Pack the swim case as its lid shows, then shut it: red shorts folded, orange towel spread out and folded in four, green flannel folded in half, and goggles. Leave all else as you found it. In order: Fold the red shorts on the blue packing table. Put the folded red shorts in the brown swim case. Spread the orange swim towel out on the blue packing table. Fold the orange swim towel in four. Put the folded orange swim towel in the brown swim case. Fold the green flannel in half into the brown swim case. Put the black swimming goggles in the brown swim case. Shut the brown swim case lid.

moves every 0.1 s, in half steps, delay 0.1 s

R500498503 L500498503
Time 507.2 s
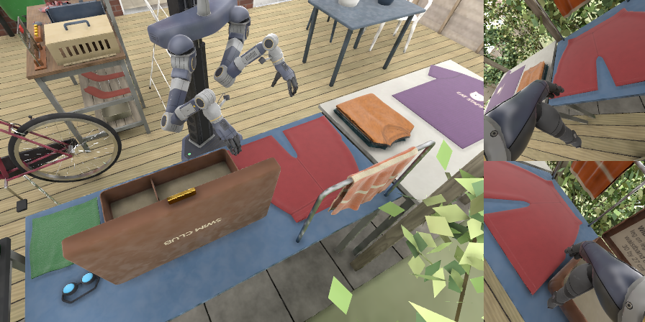C553 R490723446500600500578500438096t515488623i521606624m504606625r487607622l472604602e418726482 L556706526500600500422500562096t515512623i521394624m504394625r487393622l472396602e480705551

R500492503 L500494503
R499478502e501480498 L500480503e500482500
R499462502e500464500 L497464503e500464500
R499454504e501456498 L497454503e501456498
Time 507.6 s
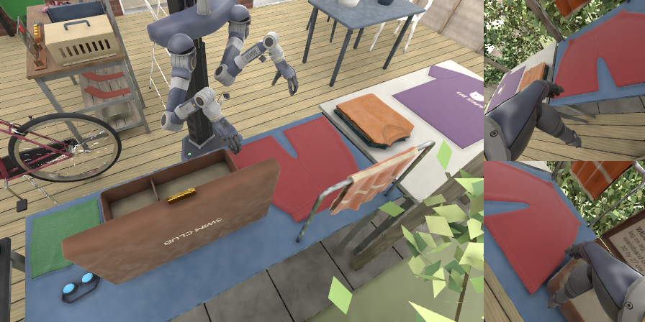C553 R490718446500600500578500438096t515488623i521606624m504606625r487607622l472604602e418721482 L556702526500600500422500562096t515512623i521394624m504394625r487393622l472396602e481701551

R499452504e501456496 L499452504e503456497
R500456503e501458498 L500456503e501458498
R500470503e499466507 L500470503e499466504
R500486503 L500488503
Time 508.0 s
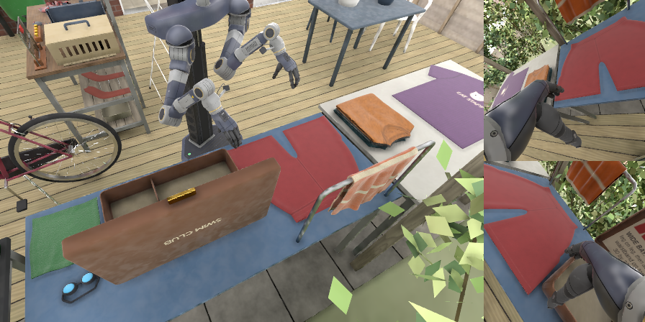C553 R490710446500600500578500438096t515488623i521606624m504606625r487607622l472604602e418712482 L556693526500600500422500562096t515512623i521394624m504394625r487393622l472396602e481692551

hold
hold
hold
hold
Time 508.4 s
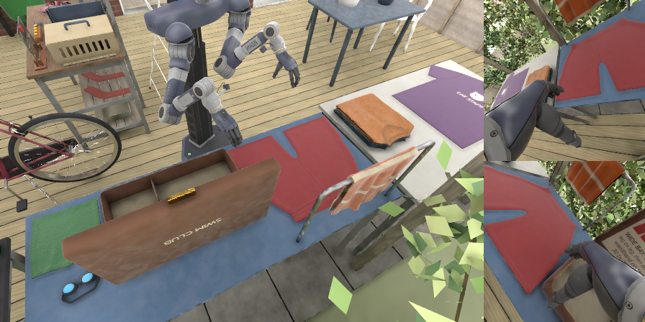C553 R490709446500600500578500438096t515488623i521606624m504606625r487607622l472604602e418712482 L556693526500600500422500562096t515512623i521394624m504394625r487393622l472396602e480691551

hold
B501502496
B503505488
B506508479
B508511471
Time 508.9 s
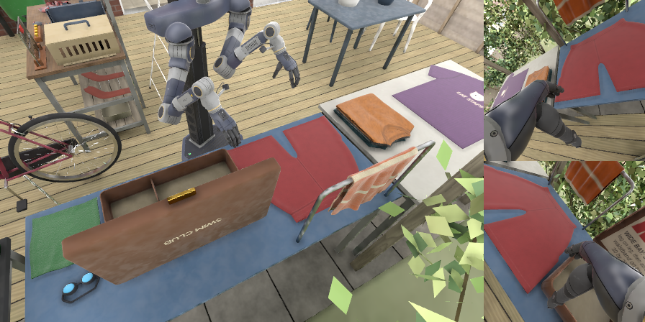C553 R488709446500600500577500436096t515488623i521606624m504606625r487607622l472604602e417712484 L556692524500600500423500564096t515512623i521394624m504394625r487393622l472396602e481691550

B510515463
B513518455
B515520448
B516522443
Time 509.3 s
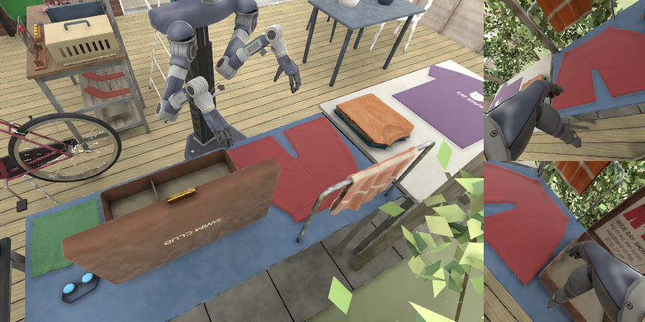C553 R478709444500600500568500427096t515488623i521606624m504606625r487607622l472604602e412712491 L555693514500600500432500573096t515512623i521394624m504394625r487393622l472396602e485691549

B518524437
B520526432
B521527428
B522528424
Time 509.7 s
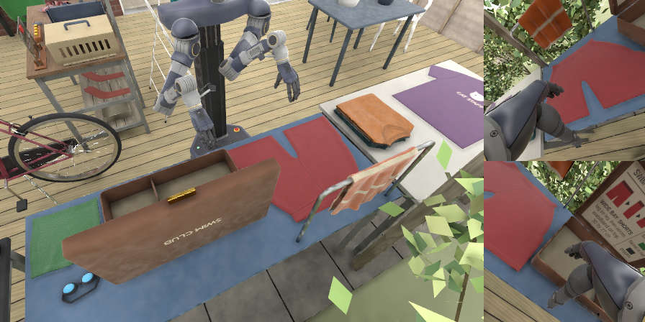C553 R462709444500600500552500414096t515488623i521606624m504606625r487607622l472604602e407712504 L552693497500600500448500585096t515512623i521394624m504394625r487393622l472396602e490691545

B523530422
B523530421
B523530420
L500498503 B523530420
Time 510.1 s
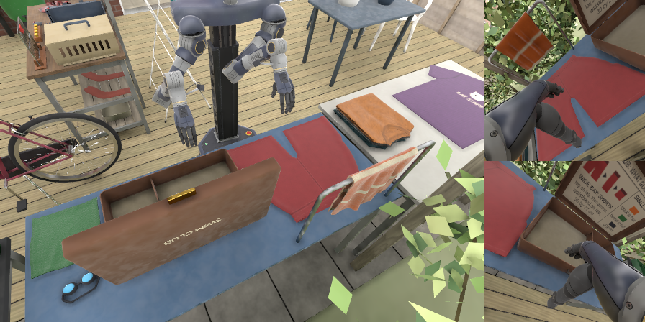C553 R443709448500600500530500404096t515488623i521606624m504606625r487607622l472604602e404712521 L543693478500600500470500596096t515512623i521394624m504394625r487393622l472396602e495691540

B523530422
B522529425
B521527428
B520526431
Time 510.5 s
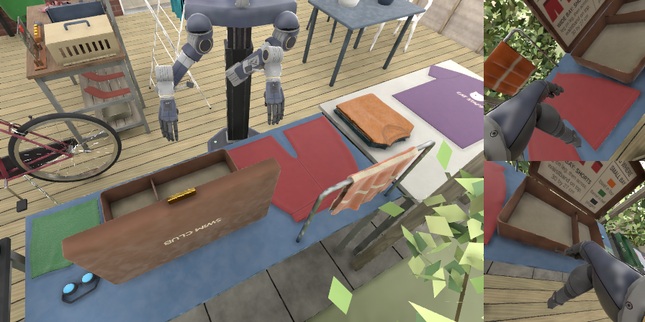C553 R426709457500600500506500400096t515488623i521606624m504606625r487607622l472604602e405712536 L530693462500600500494500600096t515512623i521394624m504394625r487393622l472396602e498691534

B519524436
B517522442
B514520449
B512518455
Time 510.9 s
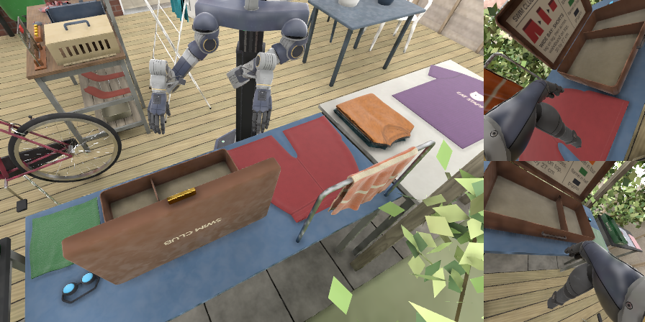C553 R414709466500600500487500401096t515488623i521606624m504606625r487607622l472604602e408712548 L517693451500600500513500599096t515512623i521394624m504394625r487393622l472396602e499691528

B510514463
B508511471
B506508479
B504505487
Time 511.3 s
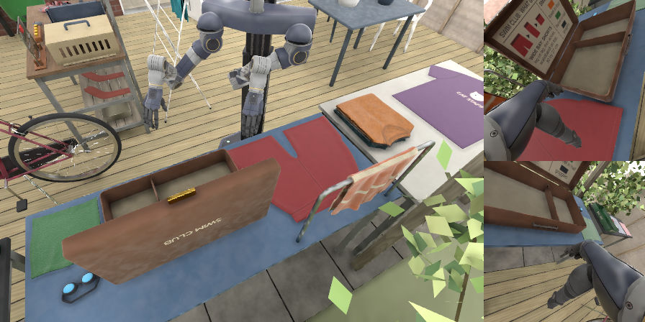C553 R408709473500600500476500403096t515488623i521606624m504606625r487607622l472604602e411712554 L509692447500600500524500597096t515512623i521394624m504394625r487393622l472396602e499691526

hold
hold
hold
hold
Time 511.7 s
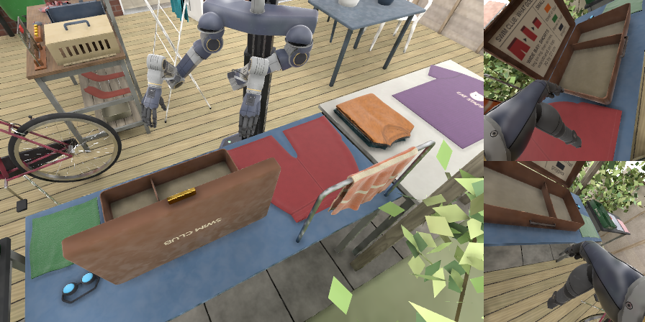C553 R408709474500600500475500403096t515488623i521606624m504606625r487607622l472604602e411712554 L508692447500600500525500597096t515512623i521394624m504394625r487393622l472396602e499691525

hold
R507498501500498500500t500501500i500499500m500499500r500499500 L507500498t500499500i500501500m500501500r500501500
R524498502499486502500t500509501i500491501m500491500r500491500l500493504 L527506489498504499500t500491501i500509501m500509500r500509500l500507504
R544498503499474504500t500511501i500487501m500488500r500488500l500491505 L550512479498510496500t500489501i500513501m500512500r500512500l500509505
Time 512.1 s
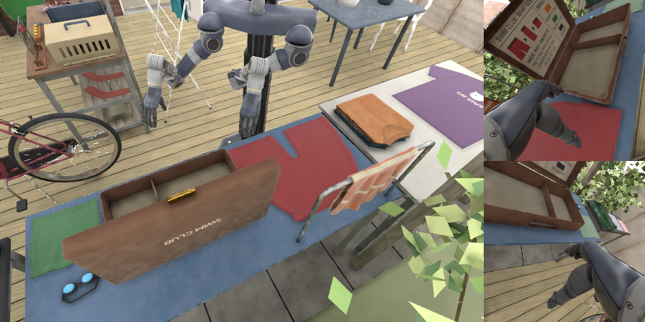C553 R409709474500600500477500403096t515489623i521604625m504606625r487606622l472604602e411712554 L508693446500600500526500597096t515511623i521396625m504394625r488394622l472396602e500692524

R553500502499470504500t500515501i500486501m500488500r500488500l501491504 L561514472498512496500t500485501i500514501m500512500r500512500l500509504
R554500500499468504500t500513500i500488500m500488500r500488500l501490504 L560514471498510496500t500487500i500512500m500512500r500512500l501510504
R554500500499468502500t500512500i500490500m500488500r500488500l500492503 L558514473498510496500t500488500i500510500m500512500r500512500l501508503
R551500500499468502500t500505500i500498500m500498500r500493500l500493502 L555514473495512496500t500495500i500502500m500502500r500507500l500507502e513500462
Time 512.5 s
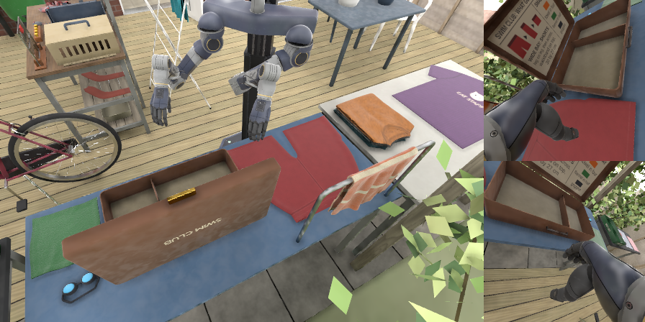C553 R419709474497600499500499400067t515506624i521587626m504589625r488589622l473592608e413714553 L521696440504600499534500594067t515494624i521413626m504411625r488410622l472408608e503692514

R550502499499468504500t501520498i500490499m500495499r500495500l500495500 L554516472495512496500t501480498i500510499m500505499r500505500l500506500e513498462
R550502499499468504500t500504500i500498500m500498500r500498500 L553516473498510496500t500496500i500502500m500501500
R550502499497468503500t501518498i500490499m500492499 L551516472498510496500t501483498i500510499m500508499
R550502499497468503500t499492500i500503500m500498500 L548516469498510496500t499508500i500497500m500502500
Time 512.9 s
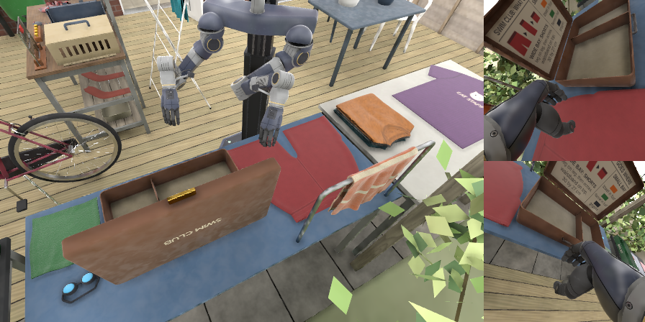C553 R430710473495600497525498403048t515519624i521580625m504584625r488583622l473585609e414714552 L533700433507600496542501591048t516481624i521420625m504416625r488417622l473416609e507692505

R548502498500468503500e496494489 L547518471498510496500t499508500
R548502498500468503500t499488501e496492486 L545518470497512495500t499511501
R547504497499468504500e500494484 L541518469497512495500
R548504495499468504500 L538518469497510497500
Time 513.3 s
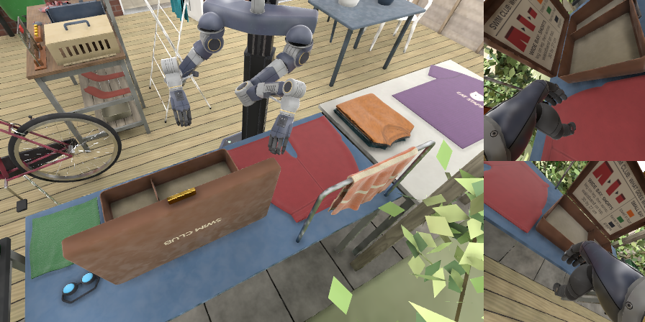C553 R441711473493600495548499412055t515512624i521582625m504582625r488583622l472585609e413713549 L543704426510599494550500587055t515488624i521418625m504418625r488417622l472416609e512693497

R545504495499470502500 L536518468497510497500
R545504495499470502500 L533520465497510495500
R545504495497468503500 L529520464497510495500
R543504494497468503500 L526518465497510497500
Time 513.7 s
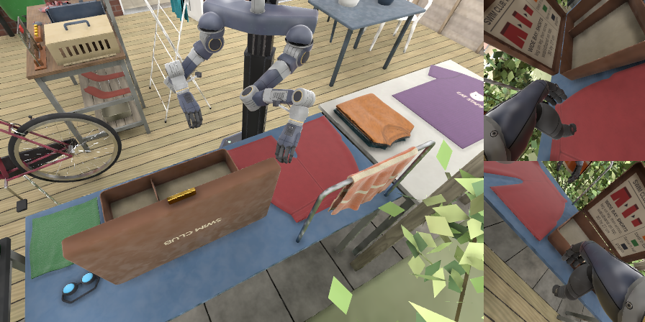C553 R450712471492599492568500427056t514511624i521582625m504582625r488583622l472585609e414712544 L550708418513599491557500582056t515489624i521418625m504418625r488417622l472416609e518694490

R543506494497468503500 L523518465497510497500
R543506494496468502500 L522520464495508496500e519496480
R541508494497470500500 L522522464495508496500
R539510493497470500500 L521520465497508497500
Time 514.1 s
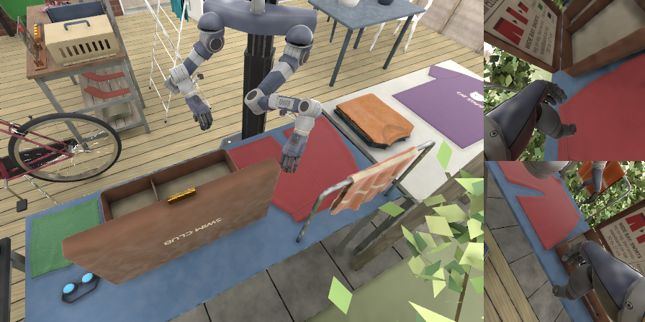C553 R460714469493599488584500446056t514511624i521582625m504582625r488583622l472585609e415711540 L555713409515598488562500578056t515489624i521418625m504418625r488417622l472416609e523693485

R540512492496468499500 L519520464497508497500
R540512492496468499500 L519522464495508496500
R539514493494470501500 L518522465497508497500
R538516492494470501500 L518522465497508497500
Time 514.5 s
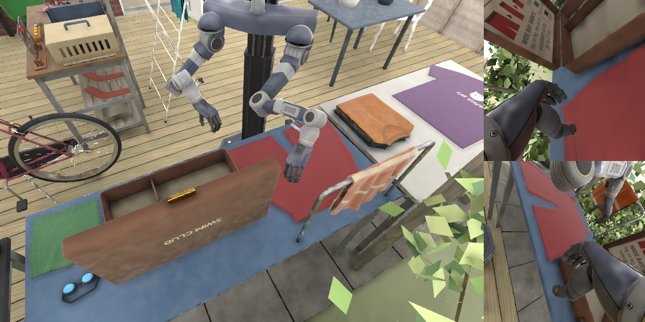C553 R469717467496599484595498468056t514511624i521582625m504582625r488583622l472585609e417711535 L559718400516598485567500574056t515489624i521418625m504418625r488417622l472416609e529694481

R539518490497470500500e505492475 L518522465494508498500
R539518490496468502500 L518524465494508498500
R537520489494468501500 L516524464497508497500
R537520489496470499500 L513522464497508497500
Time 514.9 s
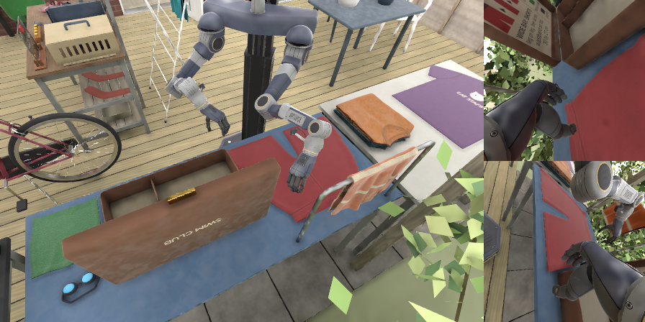C553 R477721464500598480600499492056t514511624i521582625m504582625r488583622l472585609e419709529 L563724392517597482572500570056t515489624i521418625m504418625r488417622l472416609e536693476

R536522491496470499500 L512524466497508497500
R534522489494468501500 L512524466497508497500
R534522487494468501500 L512524466494508498500e527488483
R534524487496470502500 L511526465494508498500
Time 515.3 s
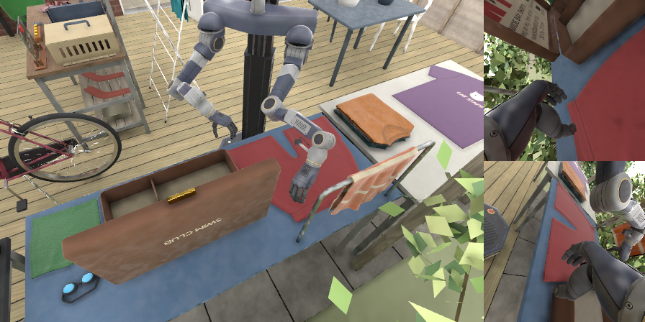C553 R486726461505597477599499516056t514511624i521582625m504582625r488583622l472585609e423708523 L566730383518596479576500565056t515489624i521418625m504418625r488417622l472416609e542692473

R534524487496470502500 L508526465497508497500
R531522487496470499500 L507524469497506497500
R518514494498482499500 L504514483497504497500
hold
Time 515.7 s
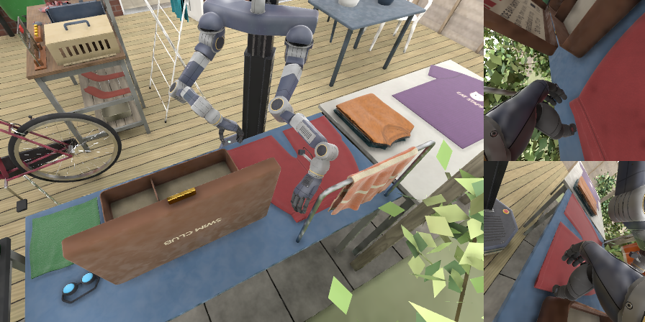C553 R493732458510597476593500538056t514511624i521582625m504582625r488583622l472585609e427706517 L568736376518595476579500561056t515489624i521418625m504418625r488417622l472416609e549690470

hold
hold
hold
hold
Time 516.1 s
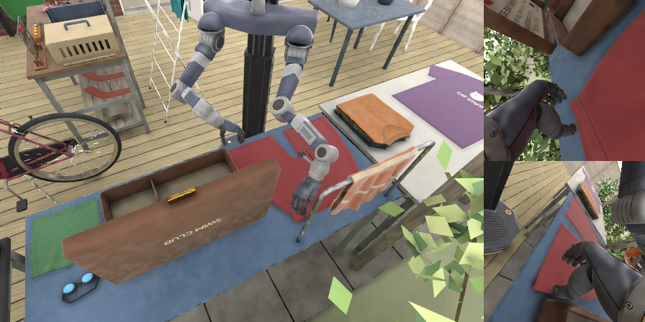C553 R493732458510597477592500538056t514511624i521582625m504582625r488583622l472585609e427706517 L568735375519595476580500560056t515489624i521418625m504418625r488417622l472416609e548690470

hold
L502496501
L507490498497498500500e511504499
L511484493496498499500e518510500
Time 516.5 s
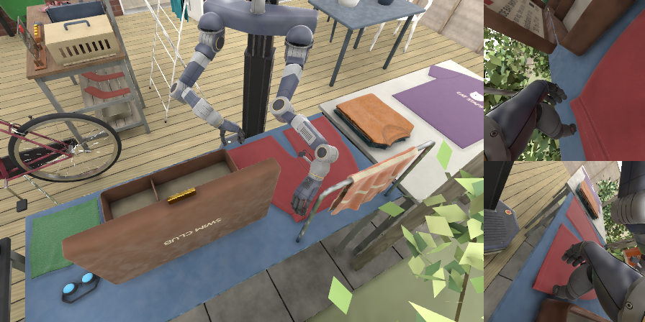C553 R493732458510597477592500538056t514511624i521582625m504582625r488583622l472585609e427706517 L568735375519595475580500561056t515489624i521418625m504418625r488417622l472416609e549690470

L512482492496498499500e524512499
L510480490494498501500e528514500
L510480490493500499500e533516501
L506484492e536516503
